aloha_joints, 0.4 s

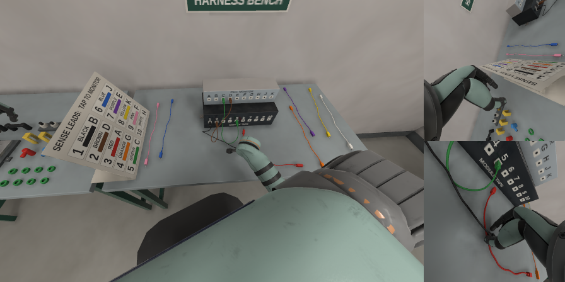R joints -14 14 -6 123 13 -112 85, 291 -358 13, -15 -14 -98, 66 -75 0, 6, tips 13 27 104, 13 54 105, 5 36 62. L joints 66 87 -51 105 112 -69 7, 500 326 352, 17 18 -97, -72 70 0, 15, tips 13 -20 104, 13 -59 105, 5 -36 62. Torso joints 358. Base. Head -26 55. Camera 71 -31 627, 49 -25 -83, -44 -90 1
[1.159, 1.525, -0.888, 1.838, 1.960, -1.198, 0.114, 0.19, 0.013, -0.020, 0.104, 0.013, -0.059, 0.105, 0.005, -0.036, 0.062, -0.238, 0.244, -0.108, 2.138, 0.225, -1.959, 1.482, 0.07, 0.013, 0.027, 0.104, 0.013, 0.054, 0.105, 0.005, 0.036, 0.062, 0.358, 0.000, 0.000, 0.000, -0.458, 0.960]

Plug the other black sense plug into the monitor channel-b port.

[1.158, 1.524, -0.889, 1.837, 1.959, -1.197, 0.113, 0.19, 0.013, -0.019, 0.105, 0.013, -0.058, 0.105, 0.005, -0.037, 0.062, -0.281, 0.285, -0.097, 2.163, 0.251, -1.933, 1.486, 0.01, 0.014, 0.032, 0.103, 0.014, 0.048, 0.103, 0.005, 0.036, 0.062, 0.359, 0.000, 0.000, 0.000, -0.459, 0.960]
